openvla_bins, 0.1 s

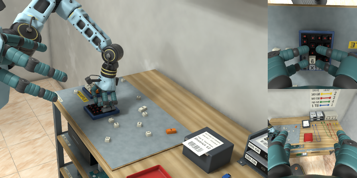R -156 -34 555, 76 26 60, 46 45 -77, 112, tips 19 -66 131, 19 66 131, -19 66 131, -19 -66 131. L -129 68 1256, -23 90 36, -54 -43 73, 12, tips 19 14 109, 19 -14 109, -19 -16 110, -19 15 109. Base. Camera 705, 5 -88 -48

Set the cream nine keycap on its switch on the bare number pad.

128 128 128 128 128 128 255 128 128 128 128 128 128 128 128 128 128 128 128 128 128 128 128 128 128 27 128 128 128 128 128 128 128 130 127 128 128 128 128 128 128
